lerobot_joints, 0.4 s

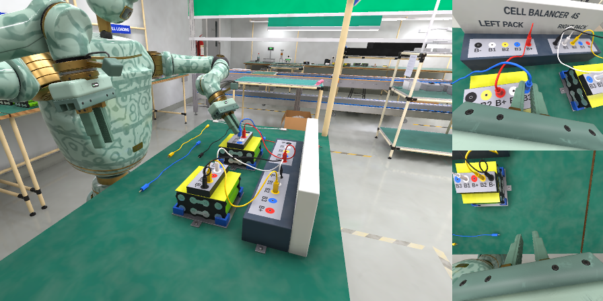R joints 133 84 -100 132 144 -121 79, 370 -348 249, 15 3 -99, 19 -98 0, 21. L joints 100 43 -101 127 61 -78 99, 527 103 143, 66 -25 -71, -35 -94 0, 13. Torso joints 267. Base. Camera 752 -695 431, -29 86 -41, 95 32 1
{"right_j1.pos": 133.3, "right_j2.pos": 83.9, "right_j3.pos": -99.5, "right_j4.pos": 132.2, "right_j5.pos": 143.9, "right_j6.pos": -120.7, "right_j7.pos": 79.5, "right_grip.pos": 19, "left_j1.pos": 100.1, "left_j2.pos": 43.3, "left_j3.pos": -100.7, "left_j4.pos": 127.1, "left_j5.pos": 60.9, "left_j6.pos": -77.5, "left_j7.pos": 99.2, "left_grip.pos": 11, "t1.pos": 266.5, "forward.pos": 0.0, "left.pos": 0.0, "turn_left.pos": 0.0}

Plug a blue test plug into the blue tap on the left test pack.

{"right_j1.pos": 133.3, "right_j2.pos": 83.9, "right_j3.pos": -99.5, "right_j4.pos": 132.2, "right_j5.pos": 144.0, "right_j6.pos": -120.7, "right_j7.pos": 79.4, "right_grip.pos": 19, "left_j1.pos": 99.3, "left_j2.pos": 42.7, "left_j3.pos": -100.9, "left_j4.pos": 126.3, "left_j5.pos": 59.9, "left_j6.pos": -77.2, "left_j7.pos": 99.2, "left_grip.pos": 0, "t1.pos": 266.5, "forward.pos": 0.0, "left.pos": 0.0, "turn_left.pos": 0.0}
